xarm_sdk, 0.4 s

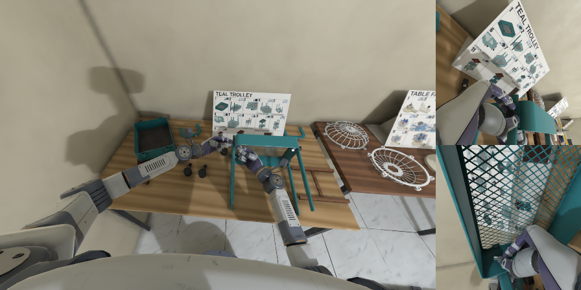R 577 -55 146, 29 84 45, 87 -5 -48, 0, tips 16 39 124, 16 53 126, 7 45 65, -10 42 58, -21 41 52. L 584 -12 163, -1 -100 0, -93 1 36, 12, tips 20 -32 124, 23 -58 125, 6 -60 125, -10 -42 57, -22 -41 51. Base. Head 5 49. Camera 127 7 678, 65 5 -76, 8 -100 0
right.set_servo_cartesian([577.5, -55.2, 146.3, -47.2, -48.9, -54.1])
right.set_gripper_position(0)
right.move_thumb(16.3, 38.8, 124.4)
right.move_index(16.4, 52.5, 125.9)
right.move_middle(6.8, 44.8, 65.1)
right.move_ring(-10.0, 42.1, 57.8)
right.move_little(-21.4, 41.4, 52.0)
left.set_servo_cartesian([583.6, -12.0, 162.6, 90.1, -69.0, -0.7])
left.set_gripper_position(108)
left.move_thumb(19.9, -31.9, 124.4)
left.move_index(23.1, -58.0, 125.0)
left.move_middle(5.6, -60.2, 124.8)
left.move_ring(-9.7, -41.6, 56.7)
left.move_little(-21.8, -41.2, 51.1)
base.move(0.0, 0.0, 0.0)
head.move(4.7, 49.2)

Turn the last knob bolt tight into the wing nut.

right.set_servo_cartesian([577.9, -55.1, 146.6, -47.2, -48.8, -54.1])
right.move_thumb(18.3, 44.8, 122.4)
right.move_index(17.4, 44.0, 122.9)
right.move_middle(6.9, 44.8, 65.2)
right.move_ring(-10.1, 42.1, 57.9)
right.move_little(-21.6, 40.9, 51.7)
left.set_servo_cartesian([583.3, -11.3, 161.3, -89.6, -83.2, -180.5])
left.set_gripper_position(4)
left.move_thumb(12.0, -43.7, 120.5)
left.move_index(23.1, -54.5, 123.8)
left.move_middle(6.1, -56.1, 123.1)
left.move_ring(-10.7, -42.7, 55.6)
left.move_little(-21.3, -40.7, 51.6)
base.move(0.0, -0.2, 0.0)
